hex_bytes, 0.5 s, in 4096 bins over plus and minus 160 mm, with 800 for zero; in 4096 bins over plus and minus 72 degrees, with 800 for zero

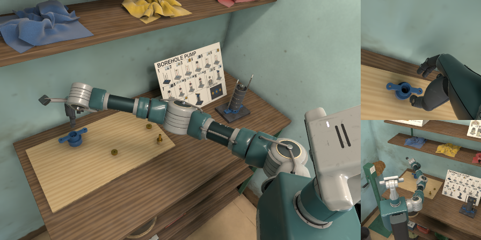R -344 727 649, -17 98 -10, -41 2 91, 51, tips 15 14 124, 24 79 126, 6 80 125, -10 40 66, -21 39 59. Base. Camera 886, 8 72 69, 99 -12 0

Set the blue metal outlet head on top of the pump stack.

80D813803800800800793800800800800800800800800800800800800800800800800800800
